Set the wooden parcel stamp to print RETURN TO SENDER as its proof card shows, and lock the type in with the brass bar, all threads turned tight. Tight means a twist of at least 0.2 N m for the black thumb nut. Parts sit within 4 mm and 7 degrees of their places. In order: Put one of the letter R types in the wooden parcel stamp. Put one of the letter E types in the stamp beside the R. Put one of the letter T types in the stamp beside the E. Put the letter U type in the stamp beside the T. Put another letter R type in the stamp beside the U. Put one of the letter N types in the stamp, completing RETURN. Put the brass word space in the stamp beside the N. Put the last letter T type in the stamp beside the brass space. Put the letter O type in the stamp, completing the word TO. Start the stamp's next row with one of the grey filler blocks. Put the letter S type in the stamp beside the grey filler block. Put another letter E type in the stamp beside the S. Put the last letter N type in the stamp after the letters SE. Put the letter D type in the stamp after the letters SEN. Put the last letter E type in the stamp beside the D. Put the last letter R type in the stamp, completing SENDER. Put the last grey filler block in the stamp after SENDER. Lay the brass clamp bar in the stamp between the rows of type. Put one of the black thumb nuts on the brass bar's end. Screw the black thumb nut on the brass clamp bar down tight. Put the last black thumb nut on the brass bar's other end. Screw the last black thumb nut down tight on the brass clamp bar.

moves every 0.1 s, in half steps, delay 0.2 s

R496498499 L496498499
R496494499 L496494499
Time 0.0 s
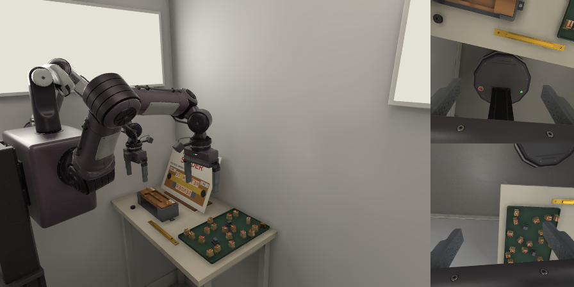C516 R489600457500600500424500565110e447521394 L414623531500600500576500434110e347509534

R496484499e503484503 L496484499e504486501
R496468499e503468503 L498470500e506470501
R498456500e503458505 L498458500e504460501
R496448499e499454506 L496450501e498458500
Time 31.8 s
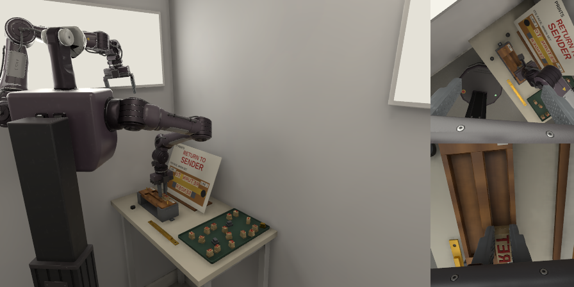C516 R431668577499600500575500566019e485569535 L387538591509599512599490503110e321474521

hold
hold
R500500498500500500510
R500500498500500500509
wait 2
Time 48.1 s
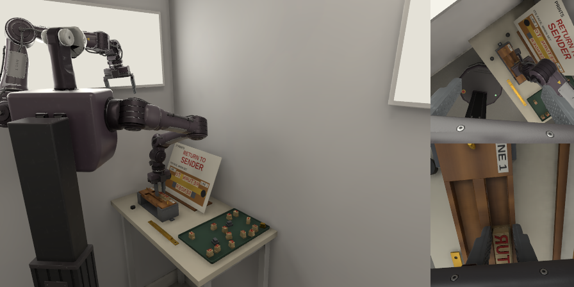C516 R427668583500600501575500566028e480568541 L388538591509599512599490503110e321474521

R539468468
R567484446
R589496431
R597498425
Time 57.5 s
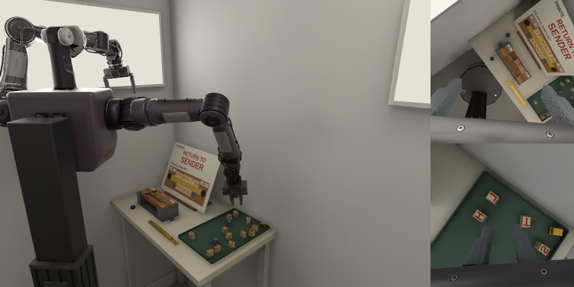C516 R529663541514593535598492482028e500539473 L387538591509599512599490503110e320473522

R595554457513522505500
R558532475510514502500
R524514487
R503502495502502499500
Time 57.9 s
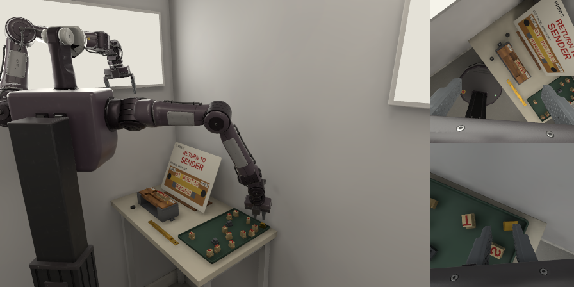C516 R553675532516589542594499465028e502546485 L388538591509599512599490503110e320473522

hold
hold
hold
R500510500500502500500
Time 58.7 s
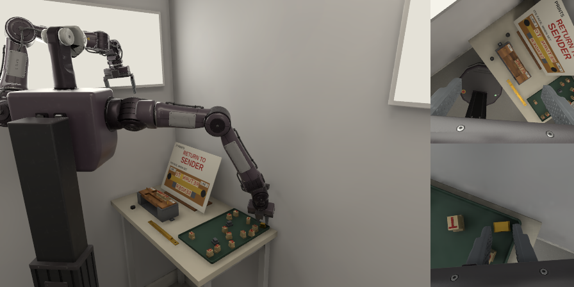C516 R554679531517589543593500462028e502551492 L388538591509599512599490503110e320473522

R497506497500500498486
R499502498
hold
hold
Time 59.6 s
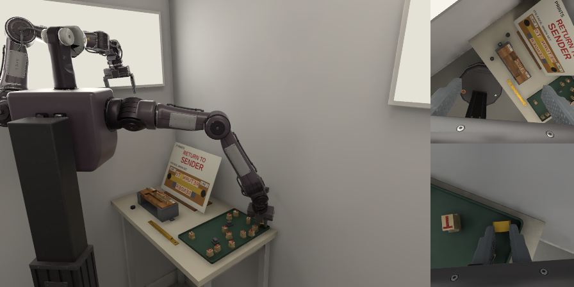C516 R554683531517589542593500462019e502556495 L388538591509599512599490503110e320473521

R490438500499508504500e504446443
R473412508499516506500e498424425 Le505500505
R437404524493534511500
R403406542487554518500
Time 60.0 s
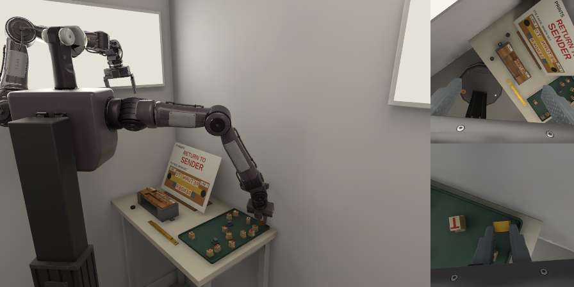C516 R554676532518589542592501460019e502548488 L388538591509599512599490503110e320473522

R386438552487564519500
R381474549486570515500
R380494551487572511500
R382500551487574509500
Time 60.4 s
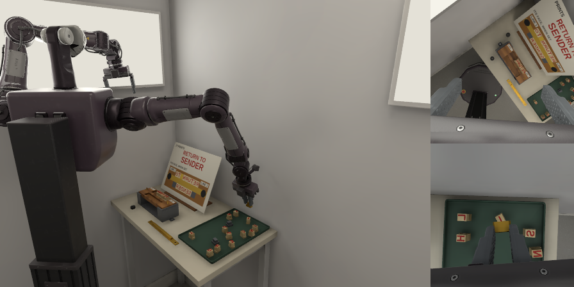C516 R535658539520594528571506429019e500535475 L387538590509599512599490503110e320473522

R381502549489574503500
R379500547488574497500
R379498549489574493500
R381498549492574492500e477564643
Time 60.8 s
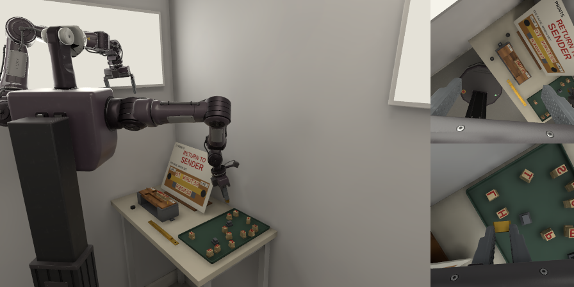C516 R506657551525597504516500401019e502547493 L388538591509599512599490503110e320473522

R392498544492566490500e464548637
R404498538493556488500e453520635
R405500534493554486500e436490643
R399496543495558480500e408470657
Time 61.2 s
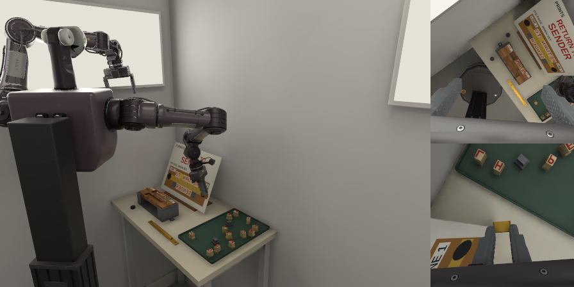C516 R482657562527595484465494407019e496557522 L387538591509599512599490503110e320473522

R389492549495558478500e386468647
R382494551496542483500e373470623
R380496553498522491500e371472596
R380498553e372480576
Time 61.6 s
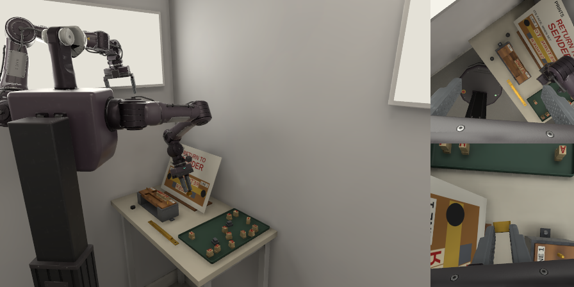C516 R459657572530590467429498429019e472550553 L388538591509599512599490503110e320473522

R382498551502502500500e377492556
R387498550e377502540
R398500545e387514526 Le505500505
R429502530
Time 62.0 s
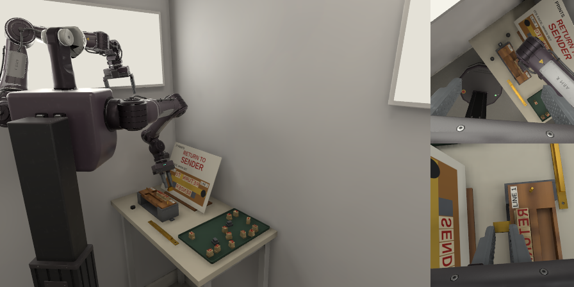C516 R433657584531589465425500434019e445547566 L387538591509599512599490503110e321473522

R463502516
R486498505
hold
hold
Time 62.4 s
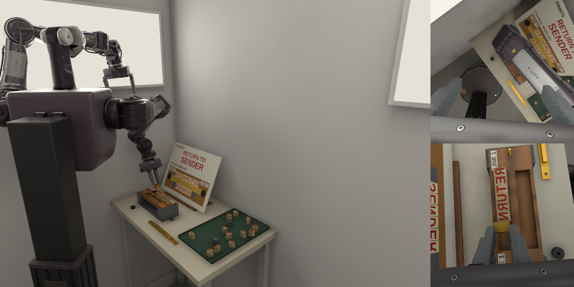C516 R420657590531589465425500434019e435550567 L387538591510599512599490503110e321473521

hold
hold
R499514498
R497528495
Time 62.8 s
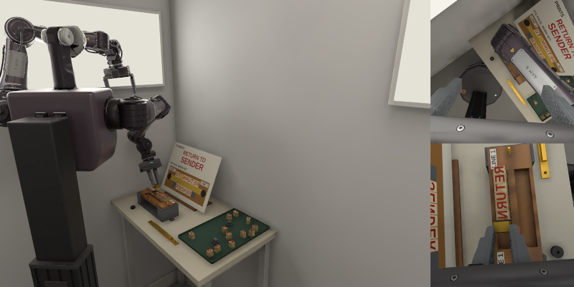C516 R420657590530589465425500434019e435550567 L388538591509599512599490503110e321473521

R499532494
R501530496
R501524496
R501518494
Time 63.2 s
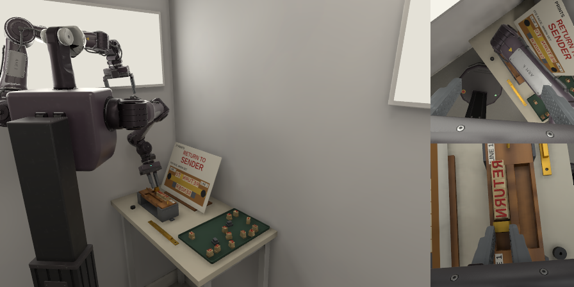C516 R420662590530589465425500434019e433554567 L387538591509599512599490503110e321473521

R503510495
R505504495
R503504495
R503504497500500498500
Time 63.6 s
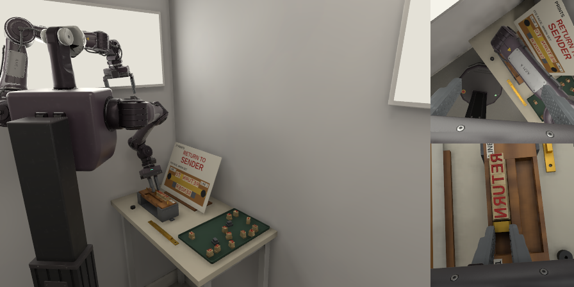C516 R420667590530589465425500434019e432557567 L387538591509599512599490503110e321473521

hold
hold
R500498498
hold
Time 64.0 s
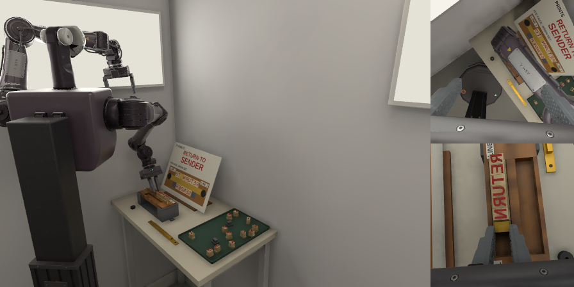C516 R420667589531589465425500434019e431558567 L387538591510599512599490503110e321473521

hold
R500498498500500500500
R499498498
hold
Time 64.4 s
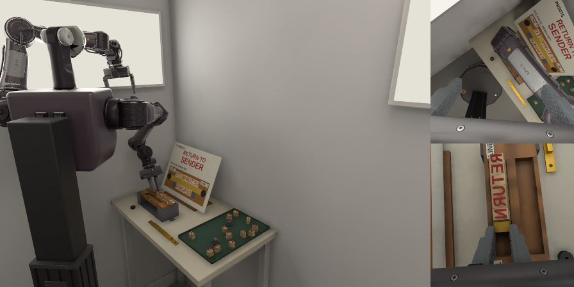C516 R420667589530589465425500434019e432558567 L387538591509599512599490503110e321473521

hold
hold
R501498496500500500510
R501498496500500500509
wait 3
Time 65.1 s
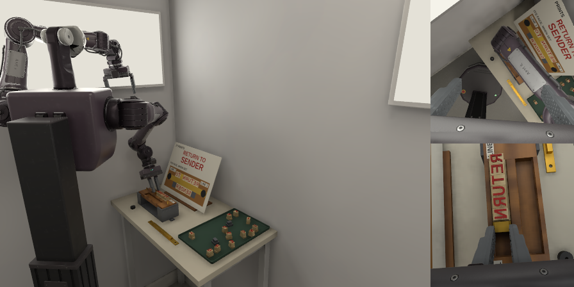C516 R420667589530589465425500434020e432558567 L387538591509599512599490503110e321473521

R499498498
hold
R499492496
R499482498
R508470494
R518462486501498502500
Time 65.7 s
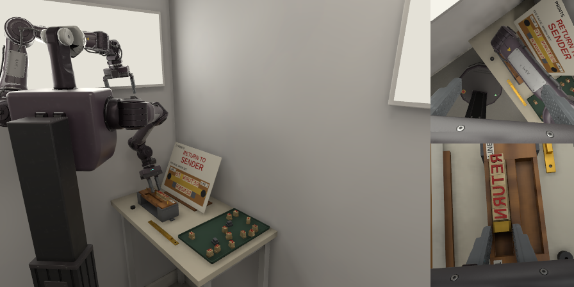C516 R420667589531589465425500434028e432557567 L387538591509599512599490503110e321473521

R544472472507494506500
R575488455510488509500
R594496445512486509500e618462465
R601500442512486509500e617468451
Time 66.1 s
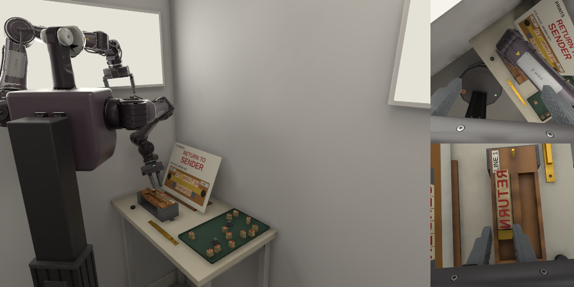C516 R428660585529591469427500431028e450548564 L387538591510599512599490503110e321473521

R601500442512486511500e629494427
R601500442512484509500e633512403 Le504502507
R604498445515484508500e622518382
R607500448515484508500e610520362
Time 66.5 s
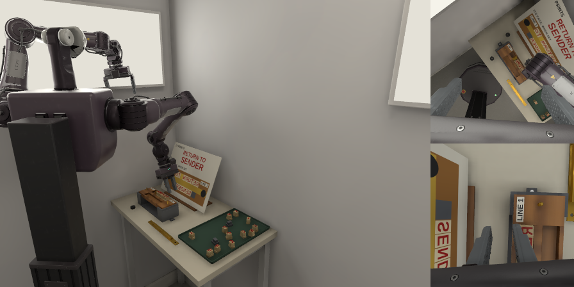C516 R450660573525595481436502424028e479545548 L388538591509599512599490503110e321473521

R611500451513484507500e590516353
R613498452513486507500e566510347
R615498452515486506500e546502347
R616498454515484506500
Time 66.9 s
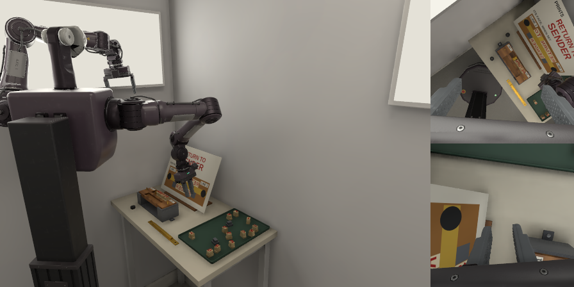C516 R472661563521598493444506417028e496548524 L388538591509599512599490503110e320473522

R615500458515482506500
R619504459516484504500
R621518460516484504500
R623538462516484504500
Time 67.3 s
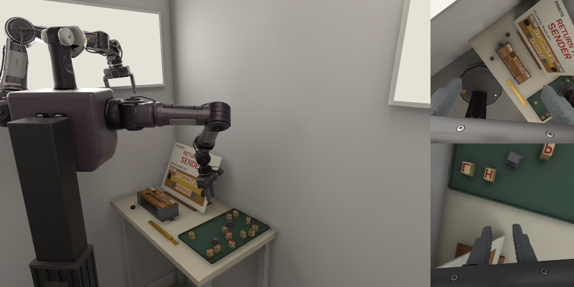C516 R501661553515599508455514412028e502548486 L388538591509599512599490503110e320474522

R624554466516484502500
R619560467516484502500
R593548475512486501500
R555528485508492500500
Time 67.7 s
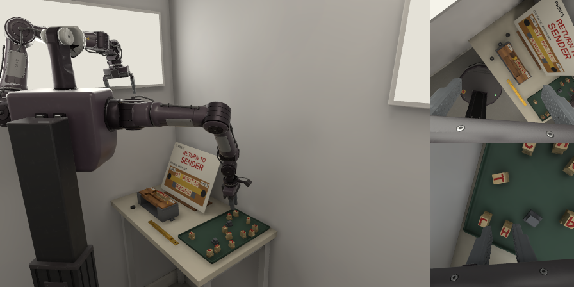C516 R526669546511598519464522409028e502547482 L387538591509599512599490503110e320474522

R522510495504496501500
R505500497
hold
hold
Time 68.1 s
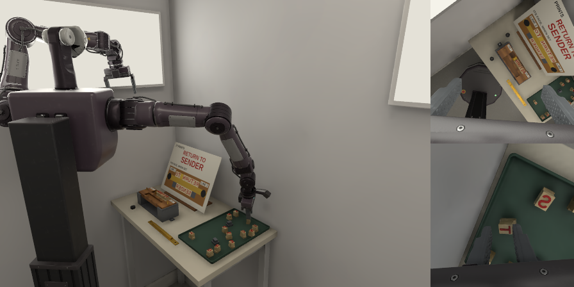C516 R541677542508596526470527408028e502549489 L388538591509599512599490503110e320474522

hold
hold
R499508498
R499518498
